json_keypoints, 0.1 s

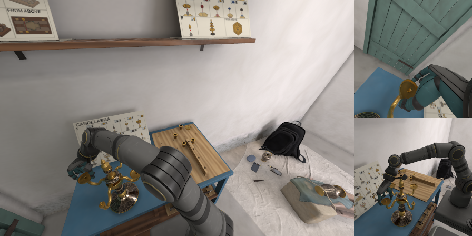R 391 396 222, -13 1 -99, 26 96 -3, 31, tips 13 8 104, 13 67 105, 5 38 53. Base. Camera 21 128 707, 76 -29 -59, -36 -93 0
{"arm": {"points": [407.5, 395.1, 341.0, 384.6, 371.3, 222.8, 398.1, 420.8, 221.3], "thumb": [12.8, 8.1, 104.4], "index": [12.8, 66.6, 104.9], "middle": [5.3, 37.5, 52.8]}, "base": [0.0, 0.0, 0.000]}

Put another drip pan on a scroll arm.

{"arm": {"points": [407.5, 395.0, 340.3, 386.7, 378.5, 221.9, 396.2, 413.6, 220.9], "thumb": [12.8, 12.2, 104.4], "index": [12.8, 62.6, 104.9], "middle": [5.3, 37.0, 53.1]}, "base": [0.0, 0.1, 0.000]}
